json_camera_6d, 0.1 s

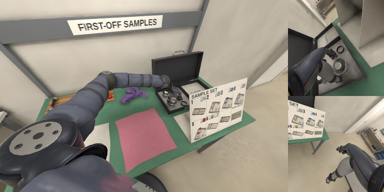R 578 193 140, 0 70 72, 52 -61 59, 96, tips 15 -12 123, 21 106 124, 4 106 125, -13 107 122, -28 104 102. L 217 32 732, 0 70 72, -93 27 -27, 69, tips 15 -5 125, 24 -88 125, 6 -89 125, -10 -40 66, -21 -39 59. Base. Head 32 46. Camera 1460, 0 -70 -72
{"right": {"position": [0.578, 0.193, 0.140], "rotation": [-0.852, -0.375, 0.364, 0.523, -0.612, 0.594], "gripper": 0.096, "thumb": [0.015, -0.012, 0.123], "index": [0.021, 0.106, 0.124], "middle": [0.004, 0.106, 0.125], "ring": [-0.013, 0.107, 0.122], "little": [-0.028, 0.104, 0.102]}, "left": {"position": [0.217, 0.032, 0.732], "rotation": [0.379, 0.664, -0.644, -0.925, 0.271, -0.266], "gripper": 0.069, "thumb": [0.015, -0.005, 0.125], "index": [0.024, -0.088, 0.125], "middle": [0.006, -0.089, 0.125], "ring": [-0.010, -0.040, 0.066], "little": [-0.021, -0.039, 0.059]}, "base": [0.000, 0.000, 0.000], "head": [0.551, 0.800]}

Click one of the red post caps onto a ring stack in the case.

{"right": {"position": [0.578, 0.193, 0.140], "rotation": [-0.852, -0.375, 0.364, 0.523, -0.612, 0.593], "gripper": 0.096, "thumb": [0.015, -0.012, 0.123], "index": [0.021, 0.106, 0.124], "middle": [0.004, 0.106, 0.125], "ring": [-0.013, 0.107, 0.122], "little": [-0.028, 0.104, 0.102]}, "left": {"position": [0.205, 0.011, 0.713], "rotation": [0.427, 0.649, -0.629, -0.904, 0.305, -0.299], "gripper": 0.069, "thumb": [0.015, -0.005, 0.125], "index": [0.024, -0.088, 0.125], "middle": [0.006, -0.089, 0.125], "ring": [-0.010, -0.040, 0.066], "little": [-0.021, -0.039, 0.059]}, "base": [0.000, 0.000, 0.001], "head": [0.550, 0.800]}
